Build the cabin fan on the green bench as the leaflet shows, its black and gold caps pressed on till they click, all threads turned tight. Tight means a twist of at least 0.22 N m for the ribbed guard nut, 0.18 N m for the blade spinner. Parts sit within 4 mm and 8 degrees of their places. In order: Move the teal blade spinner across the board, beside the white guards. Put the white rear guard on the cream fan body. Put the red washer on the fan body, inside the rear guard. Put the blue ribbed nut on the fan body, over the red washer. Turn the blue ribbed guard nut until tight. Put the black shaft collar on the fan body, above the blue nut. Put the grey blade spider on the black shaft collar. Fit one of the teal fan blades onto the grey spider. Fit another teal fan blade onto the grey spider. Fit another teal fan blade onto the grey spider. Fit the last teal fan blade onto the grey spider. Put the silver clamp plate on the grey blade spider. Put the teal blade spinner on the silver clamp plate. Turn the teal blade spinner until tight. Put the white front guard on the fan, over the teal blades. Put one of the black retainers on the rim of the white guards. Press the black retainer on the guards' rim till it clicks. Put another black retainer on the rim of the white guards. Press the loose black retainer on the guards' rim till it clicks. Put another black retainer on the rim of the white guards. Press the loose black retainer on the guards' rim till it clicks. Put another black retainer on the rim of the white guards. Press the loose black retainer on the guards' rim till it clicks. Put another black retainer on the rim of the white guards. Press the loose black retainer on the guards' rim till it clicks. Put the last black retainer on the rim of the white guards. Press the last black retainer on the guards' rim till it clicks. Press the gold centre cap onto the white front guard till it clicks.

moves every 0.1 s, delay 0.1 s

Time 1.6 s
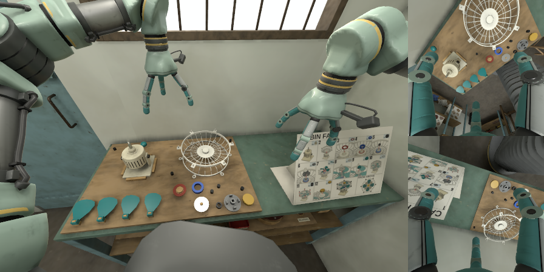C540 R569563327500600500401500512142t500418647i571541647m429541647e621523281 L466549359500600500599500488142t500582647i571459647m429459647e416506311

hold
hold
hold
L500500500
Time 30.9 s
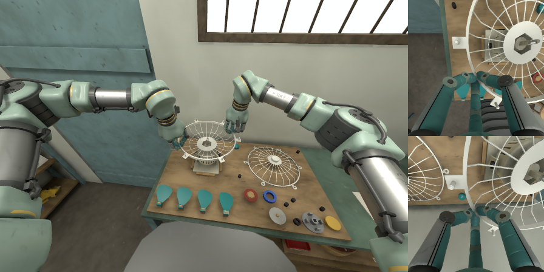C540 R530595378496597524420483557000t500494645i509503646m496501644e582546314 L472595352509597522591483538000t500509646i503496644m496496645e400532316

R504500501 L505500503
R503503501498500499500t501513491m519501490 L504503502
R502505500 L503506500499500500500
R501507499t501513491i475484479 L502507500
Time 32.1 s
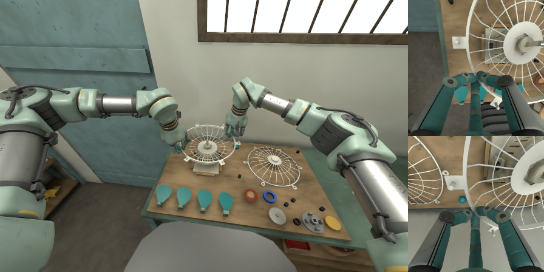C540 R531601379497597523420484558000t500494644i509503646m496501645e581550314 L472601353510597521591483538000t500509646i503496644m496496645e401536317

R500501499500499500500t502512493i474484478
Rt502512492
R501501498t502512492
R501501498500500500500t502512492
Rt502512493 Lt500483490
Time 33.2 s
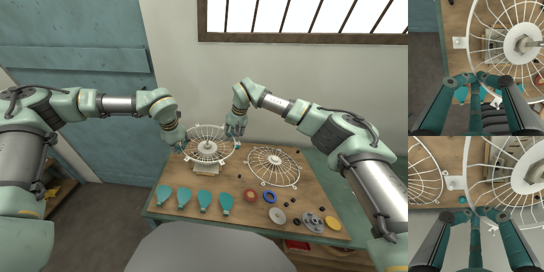C540 R531601378497597523420484558000t500493644i508503646m496501645e581549314 L472601353510597521591483538000t500509646i503496644m495496645e401535317

Rt502512493 L501499499
Rt502512493
R500499497t502512493 L501500498
Rt502512493i473484477
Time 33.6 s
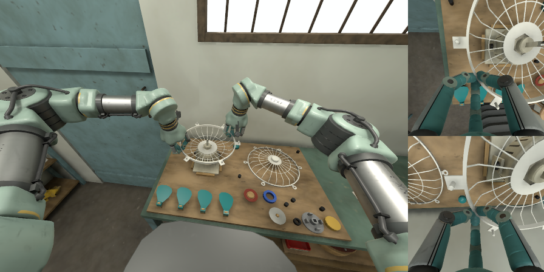C540 R530601378497597524420483558000t500493644i508503646m495501645e581550314 L472601353510597521591483538000t500509646i503496644m496496645e401536317

R501499497t502512493 L502500498
Rt502512493 L502500499500501500500
R502500498t503512493 L503500499
Rt503512493
R502500499t503511493 L503500500
R501500499t503511493
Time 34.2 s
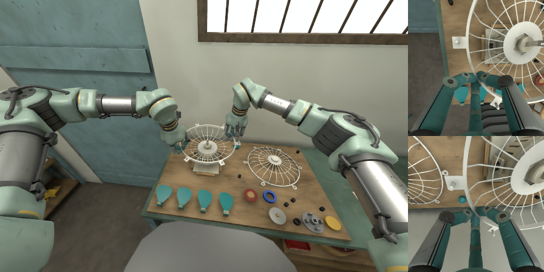C540 R531601378497597524420483558000t500493644i508503646m495501645e582550314 L473601353510597521591483537000t500509646i503496644m496496645e401536317

Rt503511494 L501501500
R500501499t502511494
Rt502511494 L501502500
Rt503511494 L502502499
Rt503511494 L502502499500499500500
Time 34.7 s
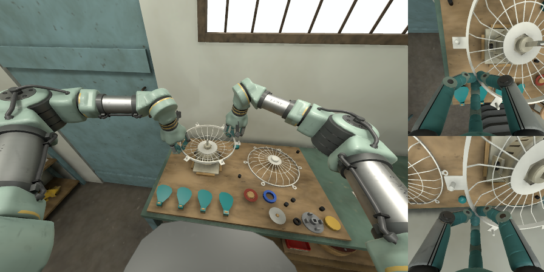C540 R531601379497597524420483558000t500493645i508503646m495501645e581550314 L472601353510597521591483537000t500509646i503496644m496496645e401536317

R500502499500499500500t503511493
Rt503511493 L502502499
Rt503511493
R501501498t502511494
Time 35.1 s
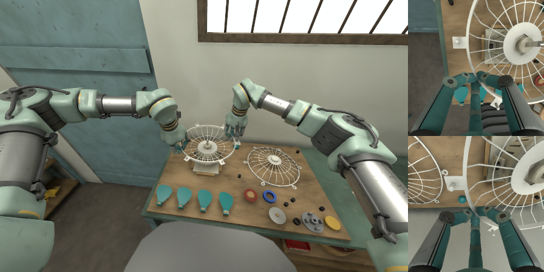C540 R531601379496597524420483557000t500493645i508503646m495501645e582550314 L473601353510597522591482538000t500509646i503496644m496496645e401536317

Rt502511494
Rt502511494
Rt502511493i472484476
R501498498t502511493 L501499499501500500500
R501496498501500500500t502511493 L501497499
Rt502511494 L501498500
R500498499t502511494 L501499500501500500500
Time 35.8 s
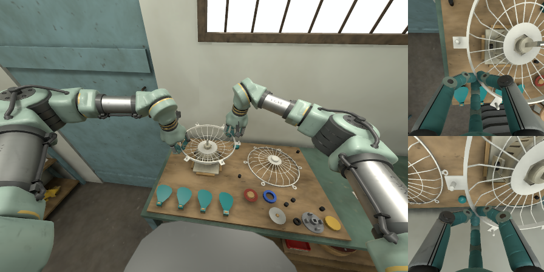C540 R531601378496597524420483557000t500493644i508504646m495501645e582550314 L472601353510597522591482538000t500509646i503496644m496496645e400536317

Rt502511494
R499499498t502511494 L501499498
R499499497t502511494
R500499496t502511494 L501500497
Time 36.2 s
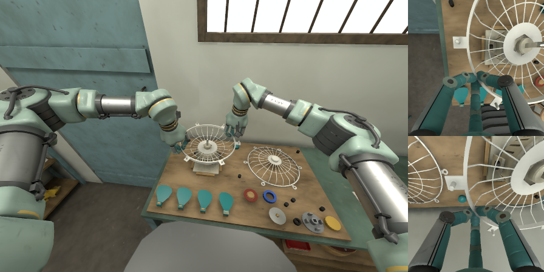C540 R531601378496597525420483557000t500493645i508503646m495501645e582550314 L472601353510597523591482538000t500509646i503496644m496496645e400536317

Rt502511494
R501500497t502511493 L502500498
Rt502511493 L503500499
R502501499t502511493
Rt502511494 L503500500
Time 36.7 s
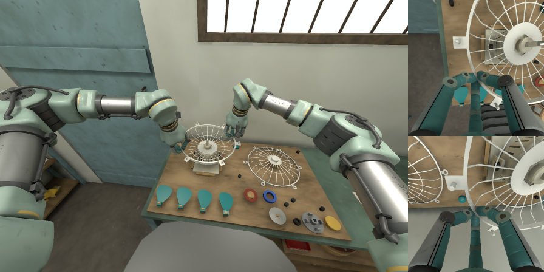C540 R531601378496597525420482557000t500494645i508504646m495501645e583550314 L473601353510597523591482538000t500509646i503496644m496496645e401536317

R501501500t502511494 L502500501
Rt502511494
R499501500t502511494 L501501501
R499501499t502511493 L501502500
Rt502511493 L501502499
Rt502511493
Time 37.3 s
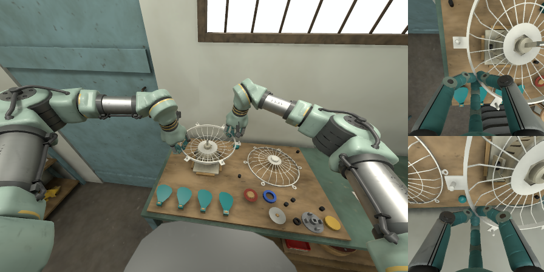C540 R531601379496597525420482557000t500494645i508504646m495501645e582550314 L473601353510597523591482538000t500509646i503496644m496496645e400536317

Rt502511494 L501502499
Rt502511494
Rt502511494 L501502499
Rt502511494
Rt502511494
R500502498t502511494 L501502499
Rt502511493
Rt502511493
R499501498t502511493
Rt502510494 L501501499
Rt502510494
Rt502510494 L500501499
Rt502511494
Rt502511494 L500502498
Rt502511494
R498501498t502511494
R499502498t502511494
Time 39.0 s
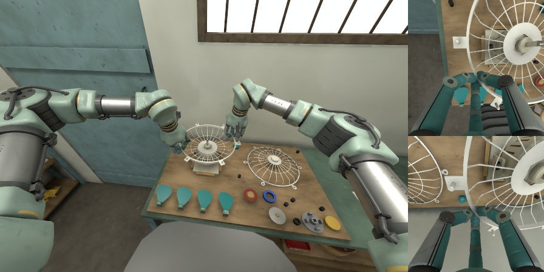C540 R531601378496597525420482557000t500493645i508504646m495501645e582550314 L472601353510597523591482538000t500509646i503497644m496496645e400536317

Rt502511494 L500503499
R499503498t502511493
Rt502511493
Rt502510493
Rt502510494
Rt502510494
Rt502510494
Rt502510494
Rt502510494
R499502498t502510494m518503491
R499501498t502510494 L500502498
Rt502510494 L500501498
R499500498t502510494
Rt502510494 L500500499
Rt502510494
R499499497t502510494
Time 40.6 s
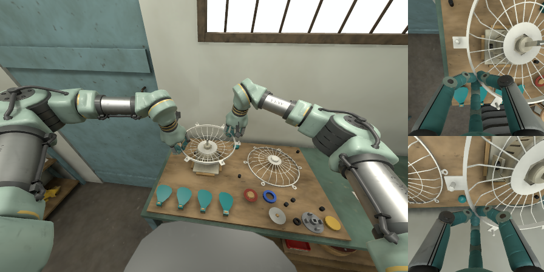C540 R531601378496597525420482557000t500493644i508503646m495501645e582550314 L472601353510597523591482538000t500509646i503497644m496496645e400536317

Rt502510494
Rt502510494
Rt502510494
Rt502510494
Rt502510494 L501499499
Rt502510494
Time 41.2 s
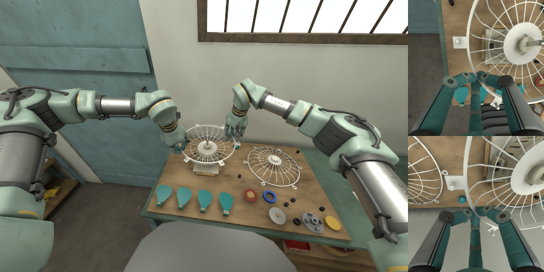C540 R530601378496597524420483557000t500493644i508503646m495501645e582550313 L472601353510597523591482538000t500509646i503496644m496496645e400536317

Rt502510494
Rt502510494
R500499499t502510494 L502498498500499500500
R500499499501499500500t502510494 L502499498
R500499500t502510494
